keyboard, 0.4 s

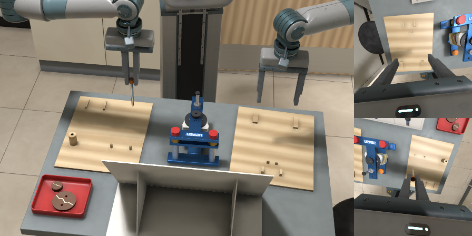R -116 1108 1311, -1 100 0, -100 -1 9, 14. L 309 1148 1279, 0 100 0, -100 0 9, 96. Base. Camera 1342, 1 69 72, 100 -1 0

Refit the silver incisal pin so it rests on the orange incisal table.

R> d86 r19 w19 x14 L> d1
